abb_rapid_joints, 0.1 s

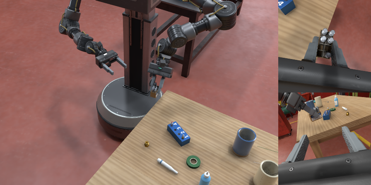R joints 31 7 -63 93 -13 -11 -148, 481 194 123, 34 93 -9, 94 -35 0, 74. L joints 82 71 -104 122 -45 -42 -49, 514 420 106, 61 5 -79, 9 -100 0, 27. Torso joints 753. Camera 1478 837 1057, -65 -34 -68, -48 88 1
T_ROB_R: MoveAbsJ [30.6,7.0,-62.6,93.0,-12.8,-10.8,-148.2], vmax, fine, tool0;
T_ROB_R: g_MoveTo 73.7;
T_ROB_L: MoveAbsJ [81.9,70.8,-103.7,122.3,-44.5,-42.3,-49.2], vmax, fine, tool0;
T_ROB_L: g_MoveTo 27.0;
Set_torso [753.1];

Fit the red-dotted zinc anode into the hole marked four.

T_ROB_R: MoveAbsJ [30.6,7.0,-62.6,93.1,-12.8,-10.9,-148.2], vmax, fine, tool0;
T_ROB_L: MoveAbsJ [82.4,72.6,-104.1,120.4,-47.1,-43.6,-42.9], vmax, fine, tool0;
T_ROB_L: g_MoveTo 22.8;
